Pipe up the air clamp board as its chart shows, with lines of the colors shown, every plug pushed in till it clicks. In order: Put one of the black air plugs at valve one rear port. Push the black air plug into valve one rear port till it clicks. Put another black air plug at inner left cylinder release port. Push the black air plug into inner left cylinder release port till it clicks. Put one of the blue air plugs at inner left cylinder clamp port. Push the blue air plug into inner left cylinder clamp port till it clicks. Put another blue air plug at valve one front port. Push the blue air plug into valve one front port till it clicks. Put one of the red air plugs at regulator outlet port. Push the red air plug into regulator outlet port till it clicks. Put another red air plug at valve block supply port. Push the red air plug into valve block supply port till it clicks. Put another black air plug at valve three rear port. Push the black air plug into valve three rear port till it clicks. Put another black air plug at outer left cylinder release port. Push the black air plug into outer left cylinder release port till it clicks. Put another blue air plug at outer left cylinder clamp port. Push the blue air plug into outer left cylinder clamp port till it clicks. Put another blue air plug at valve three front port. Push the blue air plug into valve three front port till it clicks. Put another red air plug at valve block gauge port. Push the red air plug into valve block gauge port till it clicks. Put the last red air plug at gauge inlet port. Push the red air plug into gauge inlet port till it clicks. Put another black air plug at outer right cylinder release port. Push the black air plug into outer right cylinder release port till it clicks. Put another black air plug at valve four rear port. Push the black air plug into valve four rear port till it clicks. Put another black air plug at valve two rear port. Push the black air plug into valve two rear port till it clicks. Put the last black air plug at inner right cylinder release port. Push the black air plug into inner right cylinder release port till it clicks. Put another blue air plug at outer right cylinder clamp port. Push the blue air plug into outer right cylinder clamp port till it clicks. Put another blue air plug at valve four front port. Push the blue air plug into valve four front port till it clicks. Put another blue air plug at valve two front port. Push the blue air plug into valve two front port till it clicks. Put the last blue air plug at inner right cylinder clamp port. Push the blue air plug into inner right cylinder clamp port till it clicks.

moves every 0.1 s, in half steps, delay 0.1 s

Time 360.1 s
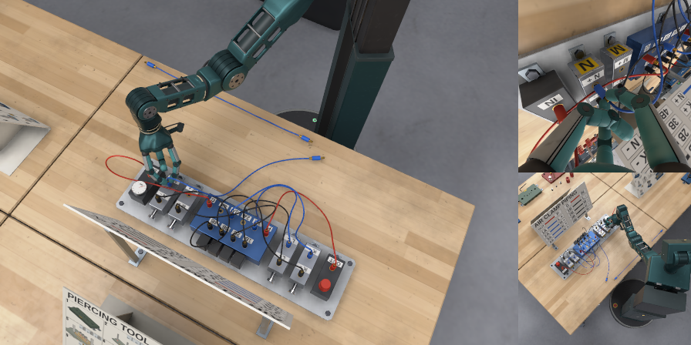C564 R443787385524572435526431432016t500528603i509505652m491505652e484748450

R501526498
hold
hold
R501512498t500501501
R501506498t500501502
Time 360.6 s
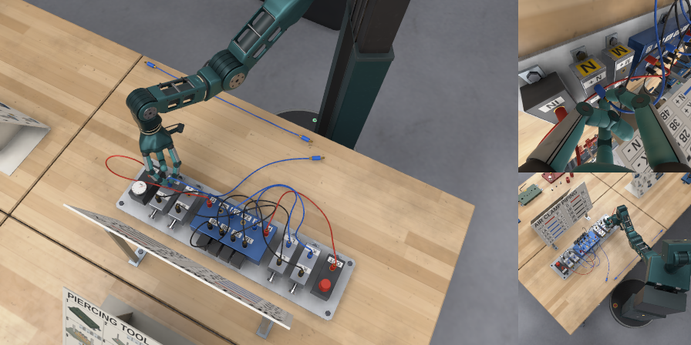C564 R443788385524572435526431432016t500529603i509505652m491505652e484748450

R501500498t500501502
R501494498
R501494498
hold
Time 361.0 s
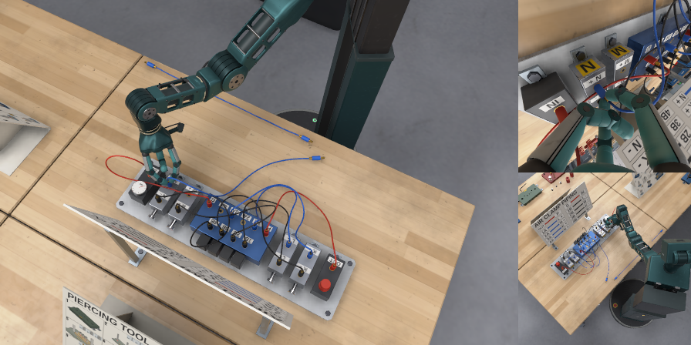C564 R443787385524573436525432431017t500530606i509505652m491505652e484748450

hold
Rt500499498i508504499m492504499
Rt500499499
Ri508504499m492504499
Ri508504501m494504501
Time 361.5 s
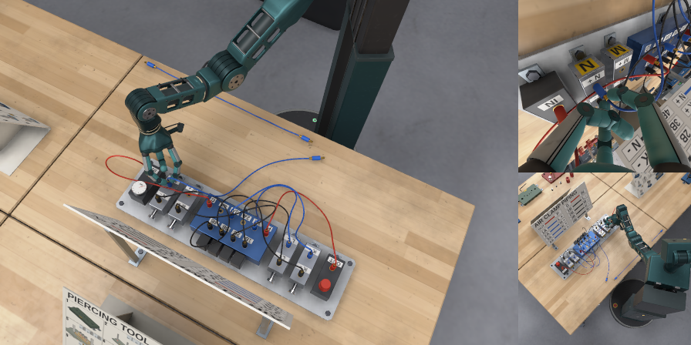C564 R443787385524573436526432432025t500529604i514508651m486508651e484748450

Rt500500501i503502501m498501501
Ri500500501
Rt500501502
hold
hold
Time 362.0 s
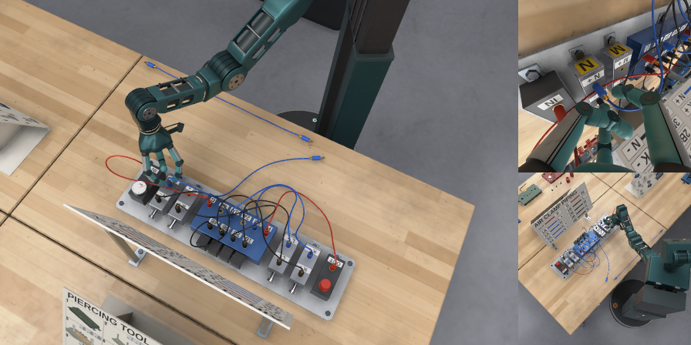C564 R443787385524573436526432432030t500530607i518510652m483510652e484748450

R497486510491500502500
R492472521485500502500
R491468526482500503500
R494468523482500503500
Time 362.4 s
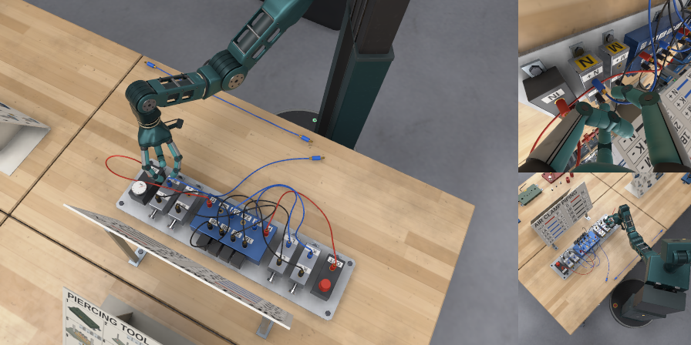C564 R442782388523568430527427438030t500530607i518510652m483510652e484752454

R496482514489500501500
hold
R500500500
hold
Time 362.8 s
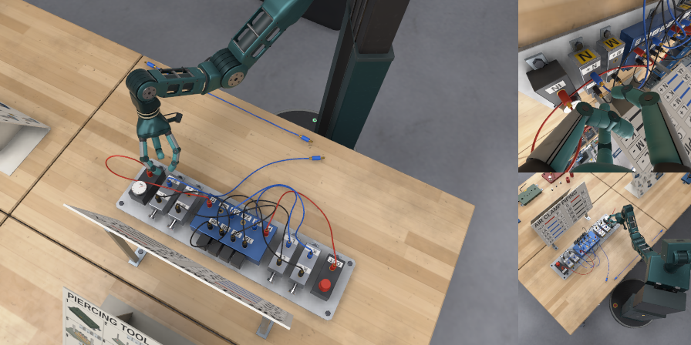C564 R441780390522564427527424441030t500530607i518510652m483510652e484753456

hold
R500494500e499494502
R500482500e500482500
R500470500e499470502
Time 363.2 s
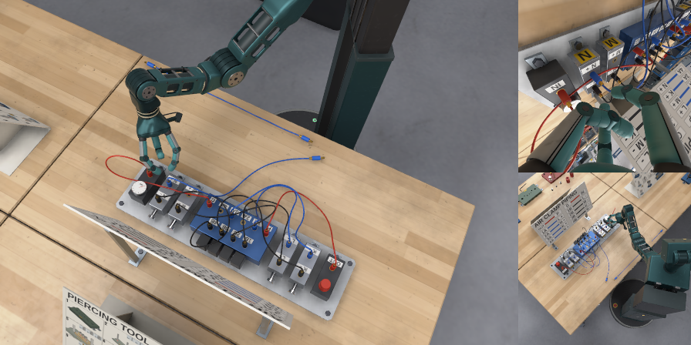C564 R441778390523564427527424441030t500530607i518510652m483510652e484751456

R500460500e499462502
R500452500e498458499
R500450500e498458499
R500456500e500460500
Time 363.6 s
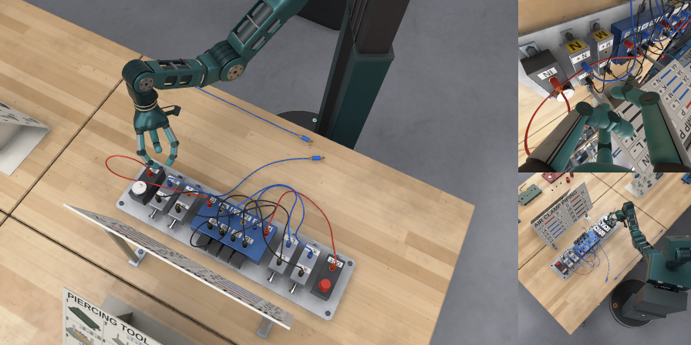C564 R441768390522564427527424441030t500530607i518510652m483510652e484743456

R500458500e500460500
R500462500e499460502
R500462500e499460502
R500462500e501460502
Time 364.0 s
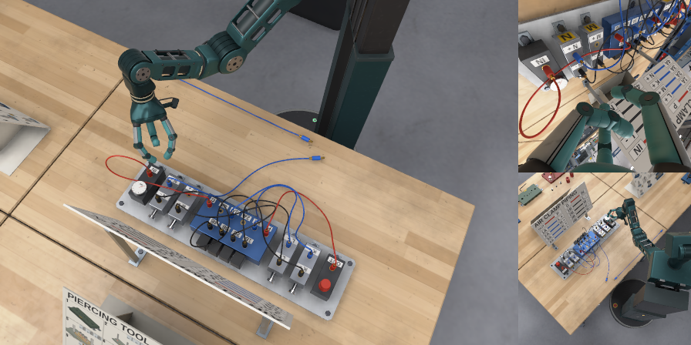C564 R441760390523564427527424441030t500530607i518510652m483510652e484734456

R500460500e499460502
R500458500e500460500
R500460500e499460502
R500460500e501460502
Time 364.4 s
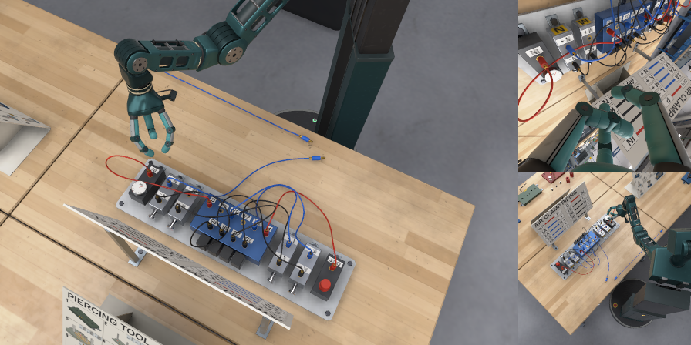C564 R441751390522564427527424441030t500530607i518510652m483510652e484725456

R500460500e499460502
R500460500e499462502
R500462500e499462502
R500462500e501462502
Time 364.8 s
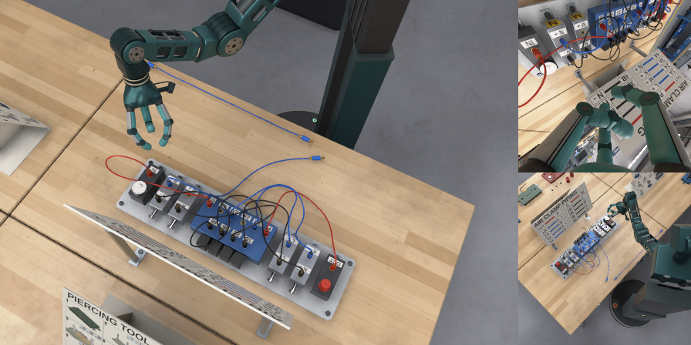C564 R441742390522564427527424441030t500530607i518510652m483510652e484717456

R500462500e501462502
R500468500e501464502
R500478500e503470503
R500490500e503484503
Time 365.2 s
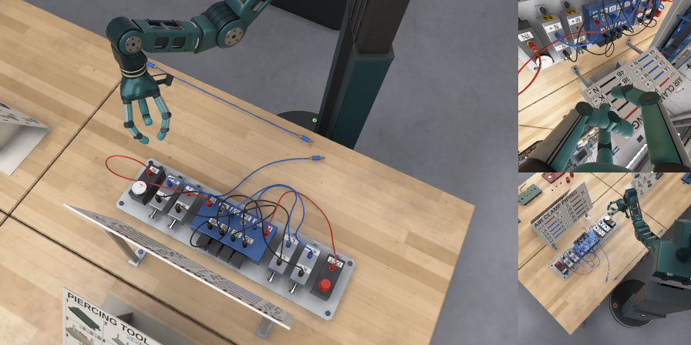C564 R441736390522564427527424441030t500530607i518510652m483510652e484709456

hold
hold
hold
hold
R510506494500504494500
